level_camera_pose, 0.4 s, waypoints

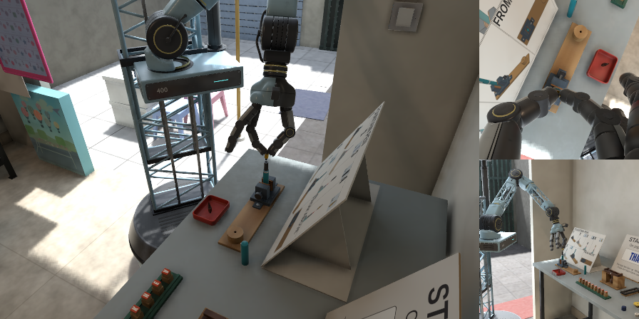R 60 469 737, -11 91 -39, -99 -7 11, 1, tips 0 -14 175, 30 94 176, 0 10 178, -30 95 176. Camera 638, -1 57 82, 100 2 0
R515617434489591461401493511001t500500500i500500500m500500500r500500500

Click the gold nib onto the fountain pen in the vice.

R515620435489591461401493511000t500506498m500491496r500501500
